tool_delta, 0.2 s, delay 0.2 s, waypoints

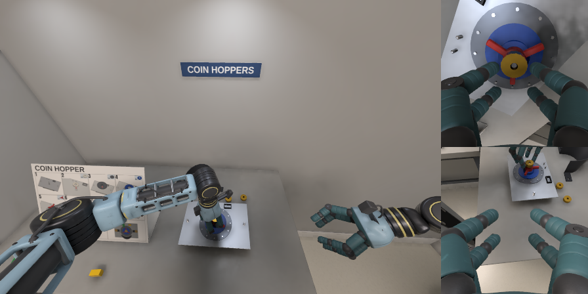R 273 437 179, -78 62 12, 15 0 99, 38, tips 19 -27 131, 19 27 131, -19 27 131, -19 -27 131. L -40 569 270, -1 100 0, 50 0 -87, 36, tips 18 26 131, 19 -26 131, -19 -26 131, -19 26 131. Base. Camera 664, 0 63 78, 100 0 0

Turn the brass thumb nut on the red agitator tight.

R500500500500500500500t500500500i500500500m500501500r500500500 L509509497500501438501t500500499i500500500m500500500r500500500 B500500500
